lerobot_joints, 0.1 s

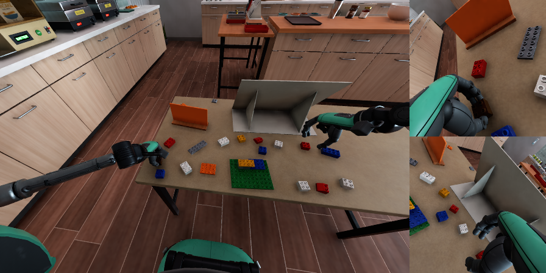R joints 20 50 1 109 62 -77 -10, 511 -326 878, 0 1 -100, 89 45 1, 42, tips 15 18 124, 24 75 125, 6 75 125, -10 40 66, -22 39 60. L joints 27 69 -48 122 23 -60 68, 448 263 742, 0 -1 -100, -99 -13 0, 25, tips 15 -27 124, 23 -68 125, 6 -68 125, -10 -40 63, -21 -39 57. Torso joints 218. Base. Head 7 40. Camera 151 10 1264, 65 9 -75, 12 -99 -2
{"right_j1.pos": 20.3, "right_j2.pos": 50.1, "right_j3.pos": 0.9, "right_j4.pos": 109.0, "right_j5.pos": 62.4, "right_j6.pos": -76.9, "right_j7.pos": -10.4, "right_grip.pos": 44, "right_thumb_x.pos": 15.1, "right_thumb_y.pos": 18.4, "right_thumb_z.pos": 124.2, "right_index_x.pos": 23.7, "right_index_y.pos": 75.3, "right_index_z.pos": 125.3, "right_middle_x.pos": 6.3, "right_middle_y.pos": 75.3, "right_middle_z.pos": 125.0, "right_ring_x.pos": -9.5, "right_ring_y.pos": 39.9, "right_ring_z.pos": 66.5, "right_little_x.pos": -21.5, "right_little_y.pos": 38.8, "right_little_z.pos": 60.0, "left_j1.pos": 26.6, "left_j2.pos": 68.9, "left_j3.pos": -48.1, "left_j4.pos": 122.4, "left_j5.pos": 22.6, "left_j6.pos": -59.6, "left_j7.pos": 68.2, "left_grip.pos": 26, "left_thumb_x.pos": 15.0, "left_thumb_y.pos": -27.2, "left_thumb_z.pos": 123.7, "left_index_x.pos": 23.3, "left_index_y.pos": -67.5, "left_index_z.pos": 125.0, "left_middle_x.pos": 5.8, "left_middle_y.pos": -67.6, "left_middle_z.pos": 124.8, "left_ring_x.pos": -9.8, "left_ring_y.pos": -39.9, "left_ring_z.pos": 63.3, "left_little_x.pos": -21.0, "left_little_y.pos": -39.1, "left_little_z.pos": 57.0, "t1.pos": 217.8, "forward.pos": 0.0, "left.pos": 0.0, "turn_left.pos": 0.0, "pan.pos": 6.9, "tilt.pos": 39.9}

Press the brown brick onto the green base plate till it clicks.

{"right_j1.pos": 20.3, "right_j2.pos": 50.1, "right_j3.pos": 0.9, "right_j4.pos": 109.0, "right_j5.pos": 62.4, "right_j6.pos": -76.9, "right_j7.pos": -10.4, "right_grip.pos": 44, "right_thumb_x.pos": 14.7, "right_thumb_y.pos": 18.2, "right_thumb_z.pos": 124.3, "right_index_x.pos": 23.6, "right_index_y.pos": 75.0, "right_index_z.pos": 125.3, "right_middle_x.pos": 6.3, "right_middle_y.pos": 75.2, "right_middle_z.pos": 125.1, "right_ring_x.pos": -9.6, "right_ring_y.pos": 39.9, "right_ring_z.pos": 66.6, "right_little_x.pos": -20.7, "right_little_y.pos": 39.0, "right_little_z.pos": 59.3, "left_j1.pos": 26.6, "left_j2.pos": 68.9, "left_j3.pos": -48.1, "left_j4.pos": 122.4, "left_j5.pos": 22.6, "left_j6.pos": -59.6, "left_j7.pos": 68.2, "left_grip.pos": 11, "left_thumb_x.pos": 18.9, "left_thumb_y.pos": -63.5, "left_thumb_z.pos": 108.1, "left_index_x.pos": 21.6, "left_index_y.pos": -47.4, "left_index_z.pos": 118.9, "left_middle_x.pos": 5.9, "left_middle_y.pos": -48.6, "left_middle_z.pos": 116.8, "left_ring_x.pos": -9.8, "left_ring_y.pos": -40.2, "left_ring_z.pos": 61.0, "left_little_x.pos": -20.3, "left_little_y.pos": -40.1, "left_little_z.pos": 54.5, "t1.pos": 217.8, "forward.pos": 0.0, "left.pos": 0.0, "turn_left.pos": 0.0, "pan.pos": 6.9, "tilt.pos": 39.9}
